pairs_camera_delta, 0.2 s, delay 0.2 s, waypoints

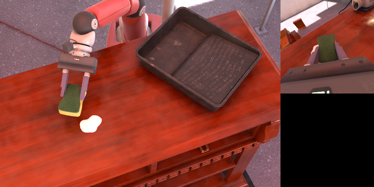R -207 4 1299, -16 99 -6, -99 -15 7, 49. Camera 2186, 2 -52 -85

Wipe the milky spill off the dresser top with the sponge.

position x=+28 y=+22 z=-15 rotation rx=+0.1 ry=-0.8 rz=-1.1 grip=-2
